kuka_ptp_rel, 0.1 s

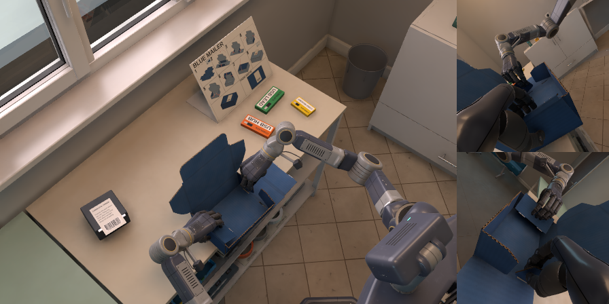R joints 30 73 -60 64 97 -79 -60, 585 -91 51, 10 15 -98, 9 98 16, 0, tips 14 40 123, 23 51 125, 6 54 125, -10 41 57, -21 40 52. L joints 34 65 -49 60 104 -91 -70, 554 125 55, 1 -38 -93, 1 93 -38, 40, tips 15 -21 124, 21 -76 125, 4 -76 124, -12 -73 121, -28 -73 109. Torso joints 357. Base. Camera 85 558 1458, 38 -41 -83, -72 -69 1

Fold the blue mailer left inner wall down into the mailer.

R: PTP_REL {A1 -0.02, A2 0.01, A3 0.00, A4 -0.05, A5 0.01, A6 0.00, A7 -0.02}
L: PTP_REL {A1 0.04, A2 -0.08, A3 0.00, A4 -0.24, A5 -0.04, A6 -0.08, A7 -0.31}
L: GRIP(24.5)
